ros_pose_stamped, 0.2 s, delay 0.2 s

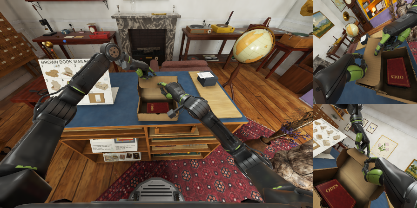R 536 -46 1008, 57 33 -75, 66 34 66, 0, tips 33 78 94, 29 108 122, 6 40 64, -10 38 59, -22 37 54. L 601 64 1048, 7 -13 -99, -52 84 -15, 0, tips 32 -78 95, 28 -113 120, 5 -40 64, -10 -38 59, -22 -37 55. Base. Head 0 47. Camera 103 0 1391, 68 0 -73, 0 -100 0
right_pose: {position: {x: 0.5359, y: -0.0462, z: 1.0076}, orientation: {x: 0.481, y: 0.802, z: 0.311, w: 0.172}}
right_gripper: {position: 0.0000}
right_thumb: {thumb_x: 0.0331, thumb_y: 0.0779, thumb_z: 0.0945}
right_index: {index_x: 0.0291, index_y: 0.1078, index_z: 0.1219}
right_middle: {middle_x: 0.0057, middle_y: 0.0397, middle_z: 0.0640}
right_ring: {ring_x: -0.0100, ring_y: 0.0376, ring_z: 0.0589}
right_little: {little_x: -0.0222, little_y: 0.0374, little_z: 0.0544}
left_pose: {position: {x: 0.6014, y: 0.0644, z: 1.0478}, orientation: {x: -0.270, y: 0.960, z: -0.072, w: 0.016}}
left_gripper: {position: 0.0000}
left_thumb: {thumb_x: 0.0323, thumb_y: -0.0778, thumb_z: 0.0946}
left_index: {index_x: 0.0277, index_y: -0.1127, index_z: 0.1203}
left_middle: {middle_x: 0.0055, middle_y: -0.0400, middle_z: 0.0638}
left_ring: {ring_x: -0.0097, ring_y: -0.0377, ring_z: 0.0587}
left_little: {little_x: -0.0221, little_y: -0.0371, little_z: 0.0547}
base: {forward: 0.0000, left: 0.0000, turn_left: 0.000}
head: {pan: 0.000, tilt: 0.819}

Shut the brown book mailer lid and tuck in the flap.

right_pose: {position: {x: 0.5085, y: -0.0395, z: 0.9706}, orientation: {x: 0.493, y: 0.765, z: 0.354, w: 0.216}}
right_thumb: {thumb_x: 0.0332, thumb_y: 0.0786, thumb_z: 0.0944}
right_index: {index_x: 0.0287, index_y: 0.1069, index_z: 0.1223}
right_middle: {middle_x: 0.0055, middle_y: 0.0404, middle_z: 0.0645}
right_ring: {ring_x: -0.0095, ring_y: 0.0375, ring_z: 0.0596}
right_little: {little_x: -0.0220, little_y: 0.0375, little_z: 0.0543}
left_pose: {position: {x: 0.5583, y: 0.0654, z: 1.0348}, orientation: {x: -0.262, y: 0.963, z: -0.069, w: 0.017}}
left_thumb: {thumb_x: 0.0330, thumb_y: -0.0782, thumb_z: 0.0944}
left_index: {index_x: 0.0297, index_y: -0.1081, index_z: 0.1217}
left_middle: {middle_x: 0.0055, middle_y: -0.0401, middle_z: 0.0637}
left_ring: {ring_x: -0.0098, ring_y: -0.0379, ring_z: 0.0589}
left_little: {little_x: -0.0221, little_y: -0.0373, little_z: 0.0542}
base: {forward: 0.0001, left: 0.0000, turn_left: 0.000}
